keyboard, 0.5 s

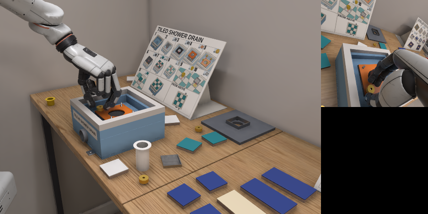R -189 386 891, -1 100 -2, 100 1 -10, 26, tips 21 42 177, 34 90 178, 9 90 178, -14 57 94, -31 56 84. Base. Camera 492, 0 41 91, 100 -1 0

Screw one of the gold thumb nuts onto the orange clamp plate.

> a2 q32
